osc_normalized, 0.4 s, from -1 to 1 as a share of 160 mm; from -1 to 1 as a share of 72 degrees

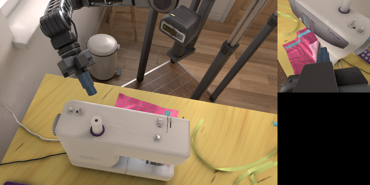R 739 166 1024, -2 80 -60, 97 15 17, 0. Camera 894 507 1582, -41 -38 -83, -79 60 12

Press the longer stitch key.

[-0.106, 0.141, 0.013, -0.043, 0.110, -0.044, 0.99]
